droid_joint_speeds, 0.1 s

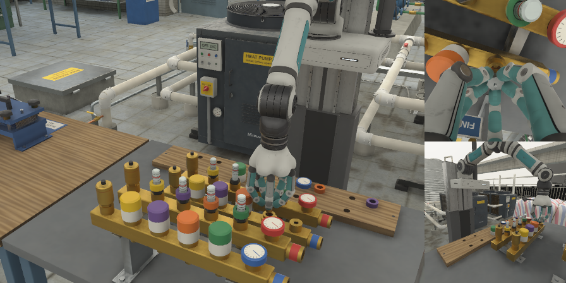R joints -9 63 66 0 51 -46, 726 104 131, 0 0 -100, 58 81 0, 18, tips 0 -18 147, 16 -5 146, 9 13 146, -10 13 146, -17 -6 146. Torso joints 868. Base. Camera 1520 390 712, -78 -43 -45, -49 87 0

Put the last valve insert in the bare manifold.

[0.00, 0.08, -0.03, 0.00, -0.05, 0.00, 0.99, 0.000, 0.021, -0.020, -0.031, 0.005, -0.031, -0.021, -0.026, -0.036, 0.018, -0.023, -0.031, 0.031, 0.005, -0.030, 0.000, 0.000, 0.000, 0.00]
